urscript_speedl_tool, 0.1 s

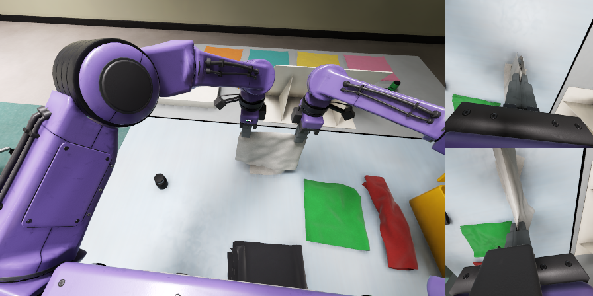R 247 498 396, 1 100 -1, 12 1 99, 3. L 77 497 417, -1 100 0, 13 0 99, 3. Base. Head 6 54. Camera 684, 0 81 58, 100 0 0

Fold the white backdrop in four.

speedl(in_tool([-0.004, 0.011, -0.002, 0.03, 0.00, -0.09]), a=5) # right
rq_move(247) # right
speedl(in_tool([-0.012, -0.004, 0.001, 0.00, 0.00, 0.00]), a=5) # left
rq_move(238) # left
set_base([0.000, 0.000, 0.00])
set_head([0.00, 0.00])
